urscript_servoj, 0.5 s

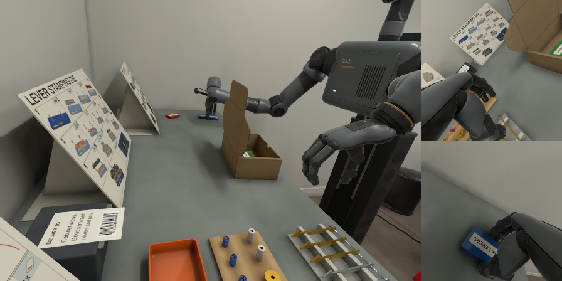R joints 14 25 14 80 -16 -104 92, 460 -581 16, 0 0 -100, -39 -92 0, 45, tips 17 15 123, 26 77 125, 6 77 124, -15 78 121. L joints 2 58 0 129 59 -74 11, 507 293 156, 1 0 -100, -91 42 -1, 57, tips 17 -10 124, 27 -83 125, 6 -83 125, -16 -84 121. Torso joints 642. Base. Camera 898 575 369, -35 -86 -38, -94 33 11
servoj([0.2443, 0.4433, 0.2360, 1.4013, -0.2838, -1.8192, 1.6120]) # right
rq_move(135) # right
set_thumb([0.017, 0.015, 0.123]) # right
set_index([0.026, 0.077, 0.125]) # right
set_middle([0.006, 0.077, 0.124]) # right
set_ring([-0.015, 0.078, 0.121]) # right
servoj([0.0297, 1.0169, -0.0014, 2.2583, 1.0213, -1.2917, 0.1850]) # left
rq_move(103) # left
set_thumb([0.017, -0.010, 0.124]) # left
set_index([0.027, -0.083, 0.125]) # left
set_middle([0.006, -0.083, 0.125]) # left
set_ring([-0.016, -0.084, 0.121]) # left
set_torso([0.642])
set_base([0.000, 0.000, 0.0000])

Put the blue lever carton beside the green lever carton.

servoj([0.2823, 0.4744, 0.2671, 1.4991, -0.2884, -1.9394, 1.5357]) # right
rq_move(175) # right
set_thumb([0.017, 0.031, 0.121]) # right
set_index([0.025, 0.068, 0.123]) # right
set_middle([0.006, 0.072, 0.123]) # right
set_ring([-0.015, 0.075, 0.121]) # right
servoj([0.0282, 1.0168, -0.0001, 2.2583, 1.0218, -1.2911, 0.1840]) # left
set_thumb([0.016, -0.011, 0.123]) # left
set_index([0.027, -0.084, 0.125]) # left
set_middle([0.006, -0.084, 0.125]) # left
